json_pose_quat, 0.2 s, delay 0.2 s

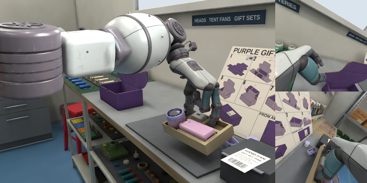R 751 -565 103, 0 0 -100, 5 -100 0, 40, tips 21 17 153, 21 99 155, 8 55 79. L 811 200 184, 10 -81 -58, -99 -12 0, 30, tips 22 -33 153, 30 -83 155, 6 -83 154. Base. Camera 283 -1086 368, 44 86 -26, 88 -47 -6
{"right": {"position": [0.751, -0.565, 0.103], "rotation": [0.000, -1.000, -0.025, -0.002], "gripper": 0.040, "thumb": [0.021, 0.017, 0.153], "index": [0.021, 0.099, 0.155], "middle": [0.008, 0.055, 0.079]}, "left": {"position": [0.811, 0.200, 0.184], "rotation": [0.304, 0.666, -0.588, 0.344], "gripper": 0.030, "thumb": [0.022, -0.033, 0.153], "index": [0.030, -0.083, 0.155], "middle": [0.006, -0.083, 0.154]}, "base": [0.000, 0.000, 0.000]}

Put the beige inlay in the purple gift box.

{"right": {"position": [0.745, -0.550, 0.147], "rotation": [0.001, -0.985, -0.170, 0.001], "gripper": 0.025, "thumb": [0.022, 0.041, 0.149], "index": [0.024, 0.074, 0.151]}, "left": {"position": [0.809, 0.200, 0.184], "rotation": [0.304, 0.666, -0.588, 0.345], "index": [0.030, -0.084, 0.155], "middle": [0.006, -0.083, 0.155]}}
